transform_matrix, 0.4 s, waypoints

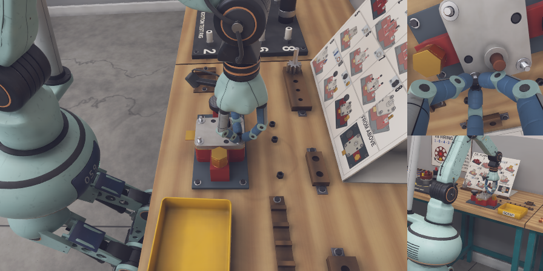R 434 -21 904, 0 1 -100, 65 76 1, 8, tips 0 -12 146, 11 6 146, -10 6 146. Base. Camera 467 -460 1359, -16 67 -72, 98 17 -7
matrix: -0.756 0.654 -0.002 0.434 0.654 0.756 0.008 -0.021 0.007 0.005 -1.000 0.904; gripper: 0.008; thumb: 0.000 -0.012 0.146; index: 0.011 0.006 0.146; middle: -0.010 0.006 0.146
base: 0.000 0.000 0.000

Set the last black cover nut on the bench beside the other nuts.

matrix: -0.755 0.656 -0.002 0.434 0.656 0.755 0.008 -0.021 0.007 0.005 -1.000 0.906; gripper: 0.000; thumb: 0.000 -0.007 0.144; index: 0.004 0.002 0.142; middle: -0.003 0.001 0.142
